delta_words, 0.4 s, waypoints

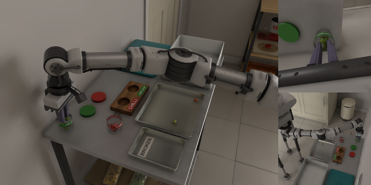R -259 561 584, -13 99 5, -29 1 -96, 14. Base. Camera 616, -1 62 79, 100 1 0

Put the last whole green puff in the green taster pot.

R down 3 open 3 B500500500
